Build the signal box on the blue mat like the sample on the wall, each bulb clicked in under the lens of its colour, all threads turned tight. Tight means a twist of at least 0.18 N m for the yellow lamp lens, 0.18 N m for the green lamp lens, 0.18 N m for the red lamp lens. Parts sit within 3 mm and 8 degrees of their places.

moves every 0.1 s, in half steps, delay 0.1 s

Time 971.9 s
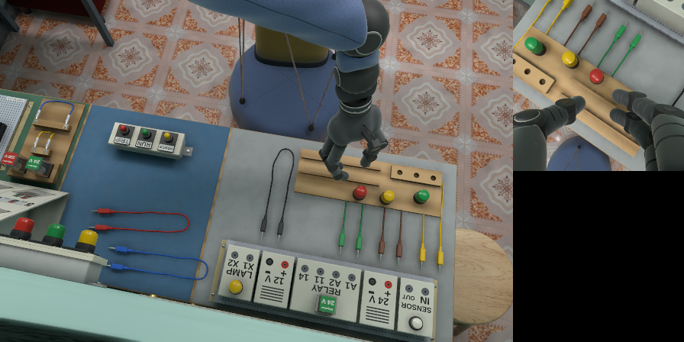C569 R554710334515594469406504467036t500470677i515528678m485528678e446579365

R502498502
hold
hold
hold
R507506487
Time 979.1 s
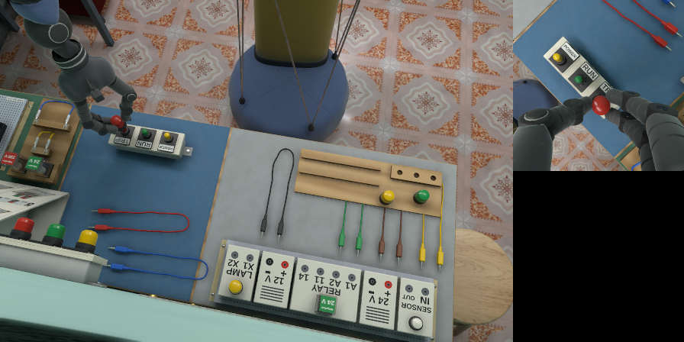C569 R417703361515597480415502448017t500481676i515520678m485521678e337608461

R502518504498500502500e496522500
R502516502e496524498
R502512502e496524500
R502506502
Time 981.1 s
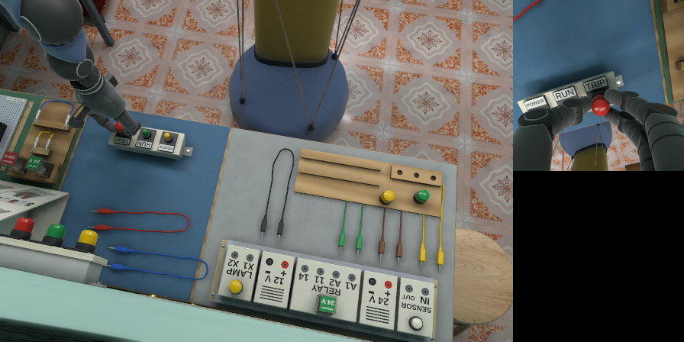C569 R417710360501600500421501561016t500480677i515518677m485519678e347599438

R500498502500600500500
R500498502500600500500e496506504
R500498502500598500500
R502498502500598500500
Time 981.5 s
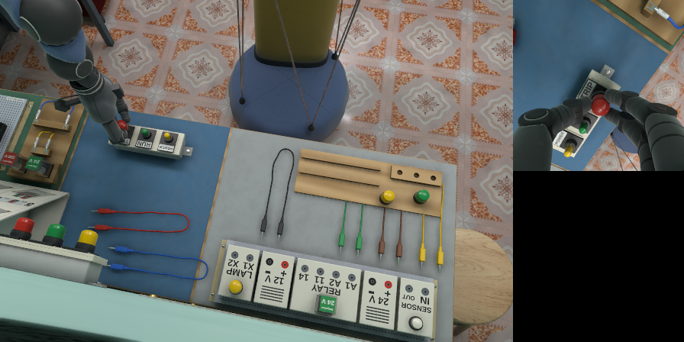C569 R417710360501600499482501598016t500480677i515518677m485519678e346600438

R502498502500600500500e496514500
R502498504500600500500
R502498504500598500500e498506502
R502498502500598500500
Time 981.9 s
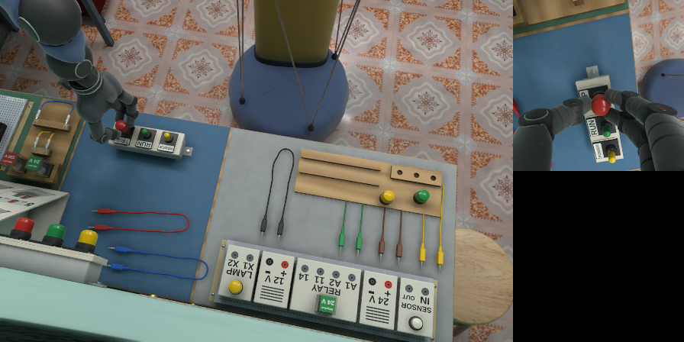C569 R416710360500600500560500580016t500480677i515518677m485519678e346602438

R502498502500598500500
R502498502500598500500e496510502
R504498504500598500500
R504498502498598500500e496508504
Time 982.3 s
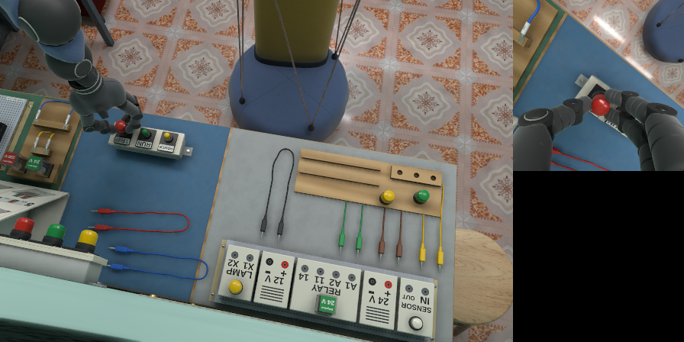C569 R416710360500600500596500529016t500480677i515518677m485519678e345603438

R504498502498598500500
R504498502500598500500e496510502
R504498502500598500500
R504498502498598500500e496508504
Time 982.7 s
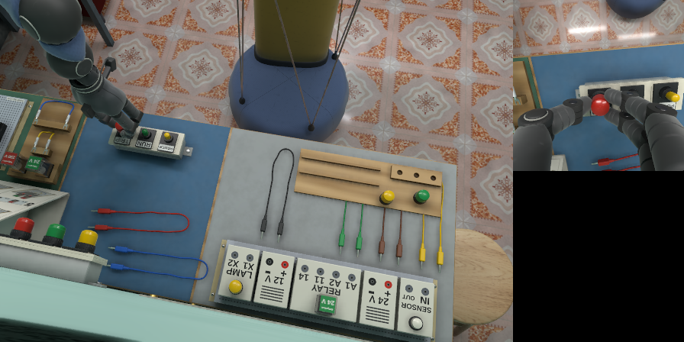C569 R416710361500600500587500450016t500480677i515518677m485519678e345604438

R504498502498598500500
R504498500500598498500e496508504
R504498500500598498500
R504498500498598500500e498508502
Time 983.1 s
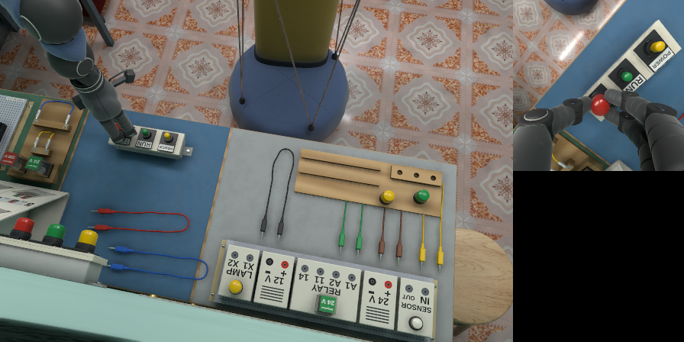C569 R416710361501600500540500408016t500480677i515518677m485519678e345605438

R504498500498598500500
R504496500500588500500t500506498i500498500m500497499e500504500
R502496500500554500500t500501500i500499500m500499500
Rt500499500i500501500m500501500e502492502
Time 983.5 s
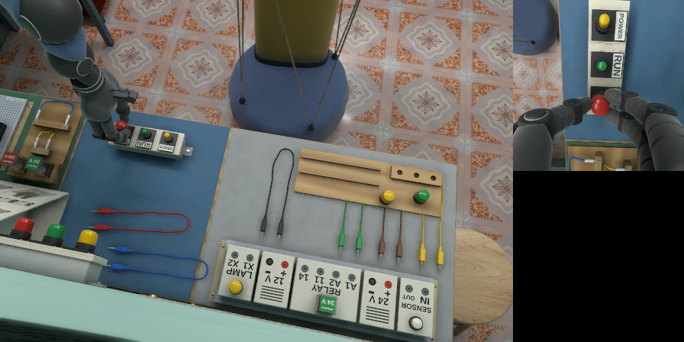C569 R417710361501600500467500406016t500480677i515518677m485519678e345605438

Rt500498500i500503500m500503500
Rt500497500i500504500m500504500
Rt500497500i500504500m500504500
Ri500502500
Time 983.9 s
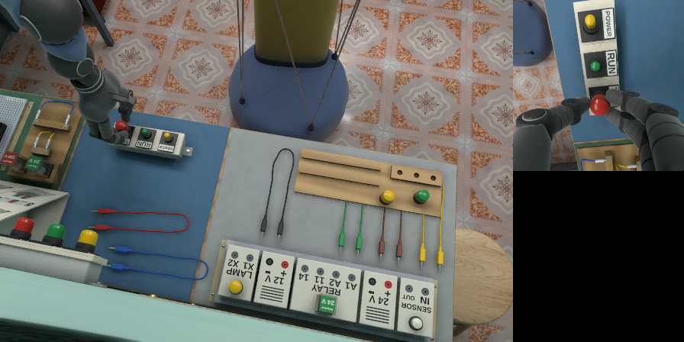C569 R417710361501600500464500407022t500476677i515521677m485522678e345604438

Rt500498499i500501500
R502496502500476500500i500501500
R500494502500438500500e498496506
R500494502500412500500i500502501
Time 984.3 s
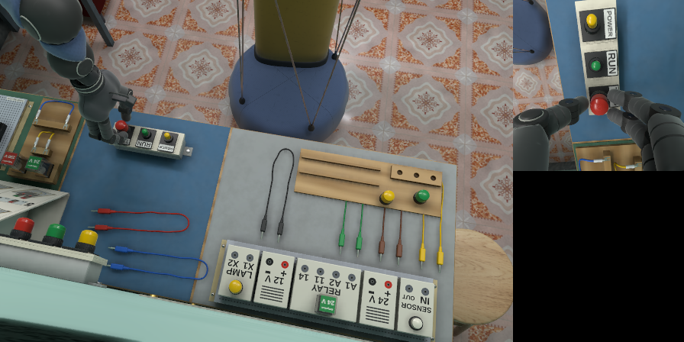C569 R417710361501600500476500403026t500474677i515522677m485524678e345604439

R500494502500404500500
R500496502500404500500e498500504
R500496500500402500500t500501500
R502496500500404502500e498496502
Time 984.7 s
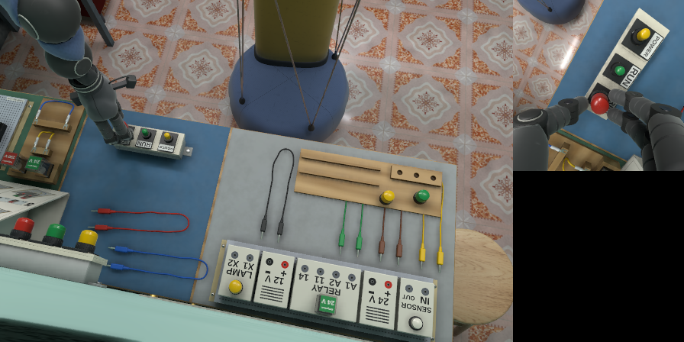C569 R416709361501600500537500407027t500474677i515524678m485524678e345603439

R502498502500406502500
R502498502500404500500e500498502
R500496500500404500500
R500496500500404500500e500496502
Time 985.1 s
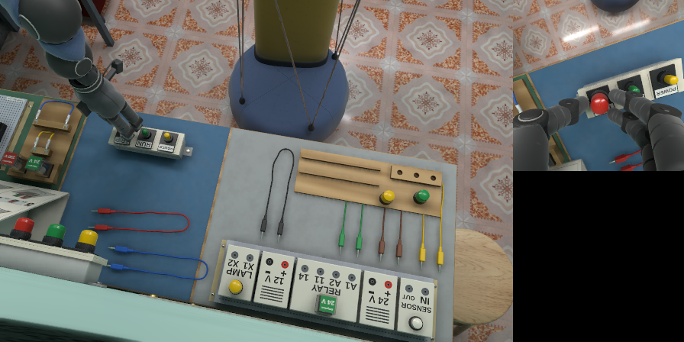C569 R416709361501600500592499462027t500475676i515524678m485524678e346602439

R502496500500404500500
R504496500500404500500e500500500
R504498500500404500500
R502498500500406500500e500496502
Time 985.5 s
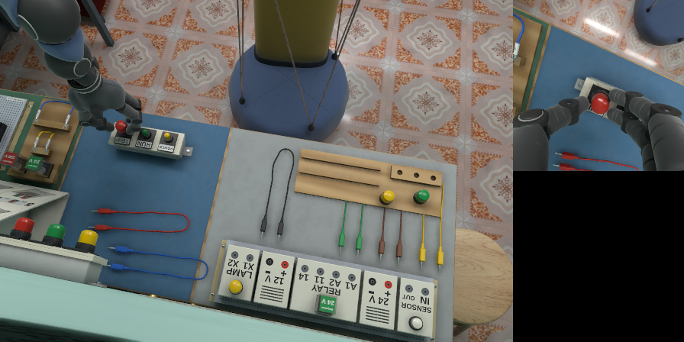C569 R416709360501600500595499532027t500475676i515524678m485524678e346601438

R502498500500406500500
R504496502498404500500e500496504
R504496502498404500500
R504496502500404500500
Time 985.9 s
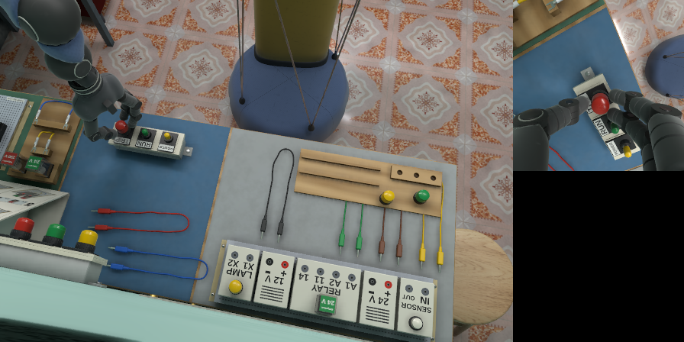C569 R416709360501600500559500581027t500475676i515524678m485524678e346599438

R504498502500404500500e502496500
R504498500500404500500
R504496502500404500500
R502496504500404500500e500496502
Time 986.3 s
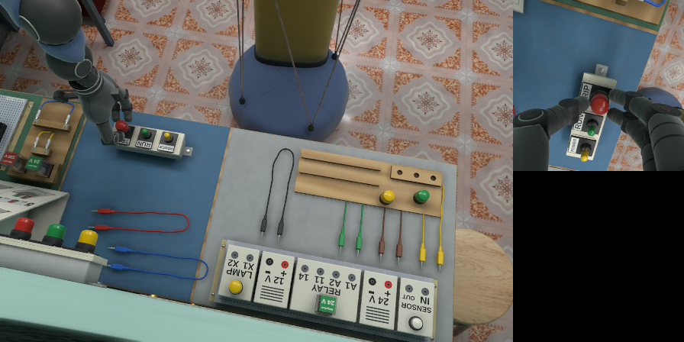C569 R417709360501600500492500600027t500475676i515524678m485524678e347598438

R502496502498406500500
R504496502498404500500
R504498504500404500500e500500502
R502498504500404502500
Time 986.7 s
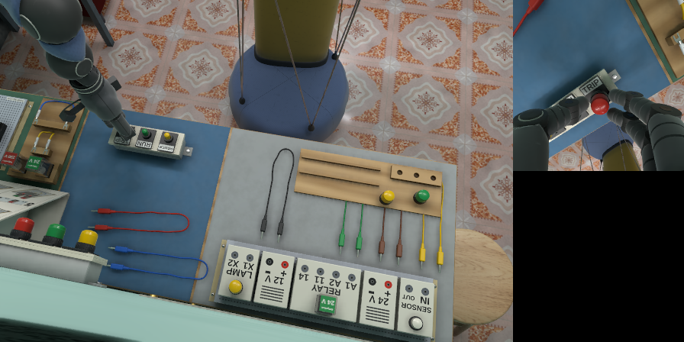C569 R417709360501600499429501571027t500475676i515524678m485524678e347597438

R502496502500404502500e502494500
R502496504500404500500t500504500i500495500m500495500
R502496504500404500500t500505500i500494500m500494500e498496506
R502498504500408500500t500505500i500494500m500494500
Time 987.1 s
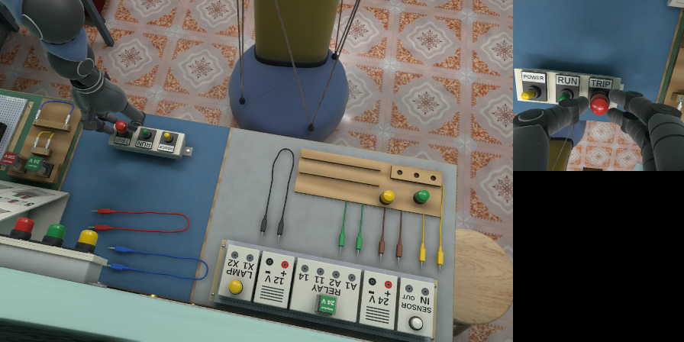C569 R417709360500600500400500507025t500476677i515523678m485523678e348595438

R502498502500422500500t500499500i500494500m500494500
R500498502500448500500t500499500i500498500m500499500e498500504
R502496502500502500500t500505498i500496498m500497498
R504496502500558500500t500511496i500494497m500495497
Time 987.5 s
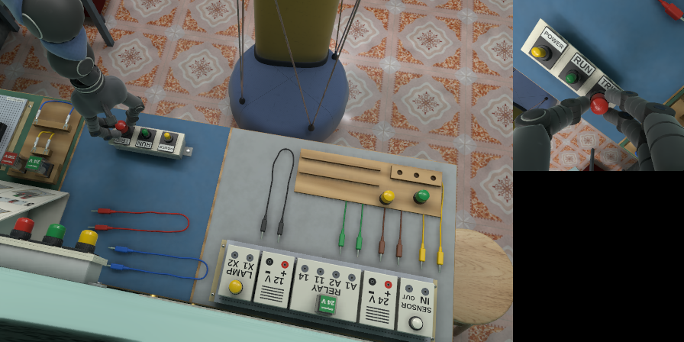C569 R417709361500600500412500453019t500476677i515518679m485517679e348594439

R502498500500588500500t500515495i500492496m500491496e496510500
R502496500500598500500t500512496
R502496500500600500500t500512496e496508502
R500496500500600500500i500492497
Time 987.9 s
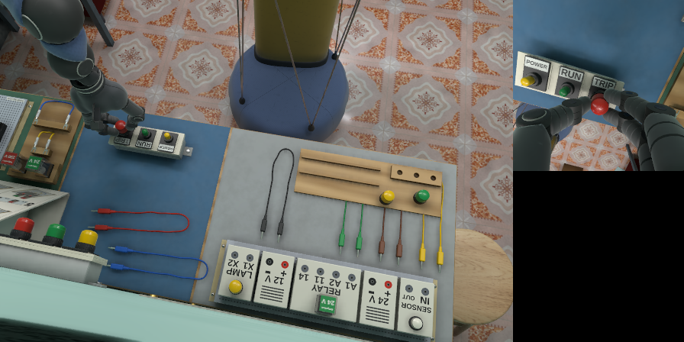C569 R417709360501600500400501506015t500479676i515517678m485517678e348595438

R500496500500600500500
R500496500500600500500e498508500
R500496500500600502500
R500496500500598502500
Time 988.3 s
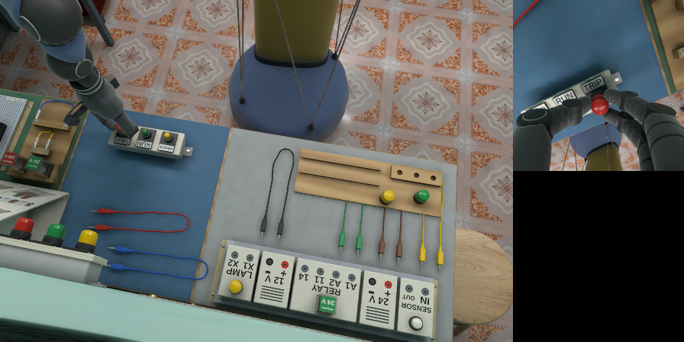C569 R417710360501600500430501572015t500479676i515517678m485517678e347597438

R500496500498598500500e496510504
R500496502498600500500
R500496502500600500500
R500496502500600500500e498510500
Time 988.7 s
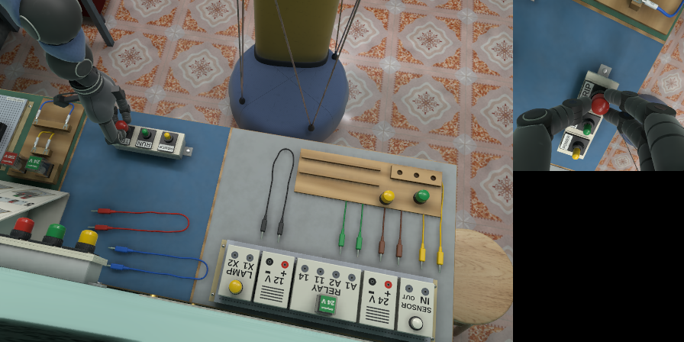C569 R417710360501600499496501600015t500480676i515517678m485518678e347598438

R500496502500600500500
R500496502500598500500e498506502
R500496502500596500500
R502496502500596500500
